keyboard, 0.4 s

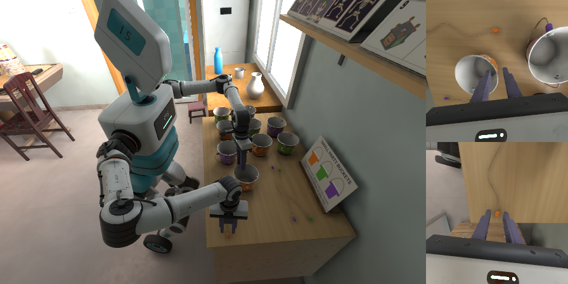R 31 754 328, -1 100 -5, 100 0 -9, 32. L 113 709 619, 3 99 -14, -25 14 96, 32. Base. Camera 799, -2 67 75, 100 4 0

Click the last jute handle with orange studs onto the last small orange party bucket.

L> a30 r37 s11 i2 q23 j3
